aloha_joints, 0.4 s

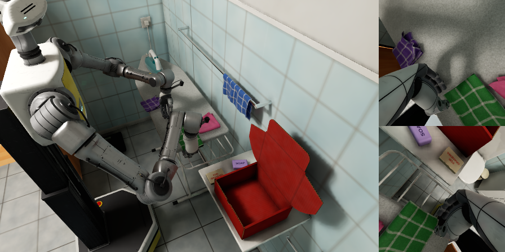R joints 31 33 -45 107 56 -100 150, 540 -113 62, -11 68 -73, -10 -73 -67, 25, tips 15 30 134, 25 71 135, 7 71 135, -11 72 131. L joints 34 40 -50 108 64 -95 151, 538 146 64, -13 -70 -71, 13 -72 69, 25, tips 15 -30 134, 25 -71 136, 7 -72 135, -11 -72 131. Torso joints 897. Base. Camera 283 -881 999, 24 67 -70, 92 -39 -6
[0.600, 0.695, -0.867, 1.877, 1.117, -1.654, 2.638, 0.25, 0.015, -0.030, 0.134, 0.025, -0.071, 0.136, 0.007, -0.072, 0.135, -0.011, -0.072, 0.131, 0.540, 0.581, -0.785, 1.869, 0.984, -1.747, 2.614, 0.24, 0.015, 0.030, 0.134, 0.025, 0.071, 0.135, 0.007, 0.071, 0.135, -0.011, 0.072, 0.131, 0.897, 0.000, 0.000, 0.000]

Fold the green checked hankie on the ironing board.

[0.582, 0.752, -0.847, 1.965, 1.076, -1.654, 2.651, 0.25, 0.015, -0.030, 0.134, 0.025, -0.072, 0.136, 0.007, -0.072, 0.135, -0.011, -0.072, 0.131, 0.557, 0.588, -0.820, 1.884, 0.904, -1.751, 2.627, 0.33, 0.014, 0.025, 0.134, 0.025, 0.077, 0.135, 0.007, 0.077, 0.135, -0.011, 0.077, 0.131, 0.897, 0.000, 0.000, 0.000]
